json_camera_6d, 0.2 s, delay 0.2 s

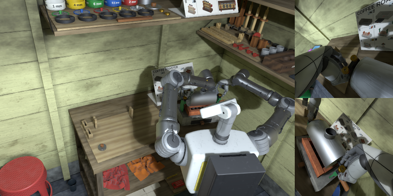R 548 -32 1794, -7 81 58, -68 -46 56, 29, tips 15 27 135, 26 72 135, 7 73 135, -11 44 70. L 276 -8 1728, -6 81 58, 97 19 -17, 28, tips 15 -29 134, 26 -72 135, 6 -73 135, -11 -44 68. Base. Camera 1202, 7 -81 -58
{"right": {"position": [0.548, -0.032, 1.794], "rotation": [-0.726, 0.357, -0.588, -0.684, -0.463, 0.564], "gripper": 0.029, "thumb": [0.015, 0.027, 0.135], "index": [0.026, 0.072, 0.135], "middle": [0.007, 0.073, 0.135], "ring": [-0.011, 0.044, 0.070]}, "left": {"position": [0.276, -0.008, 1.728], "rotation": [0.249, -0.550, 0.797, 0.967, 0.191, -0.170], "gripper": 0.028, "thumb": [0.015, -0.029, 0.134], "index": [0.026, -0.072, 0.135], "middle": [0.006, -0.073, 0.135], "ring": [-0.011, -0.044, 0.068]}, "base": [0.000, 0.000, 0.000]}

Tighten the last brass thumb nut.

{"right": {"position": [0.550, -0.031, 1.795], "rotation": [-0.728, 0.354, -0.588, -0.682, -0.464, 0.566], "gripper": 0.029, "thumb": [0.015, 0.027, 0.134], "index": [0.025, 0.073, 0.135], "middle": [0.007, 0.072, 0.135], "ring": [-0.011, 0.044, 0.070]}, "left": {"position": [0.277, -0.008, 1.729], "rotation": [0.250, -0.548, 0.798, 0.966, 0.194, -0.170], "gripper": 0.028, "thumb": [0.015, -0.028, 0.134], "index": [0.026, -0.072, 0.135], "middle": [0.006, -0.073, 0.135], "ring": [-0.011, -0.044, 0.070]}, "base": [0.000, 0.000, 0.000]}
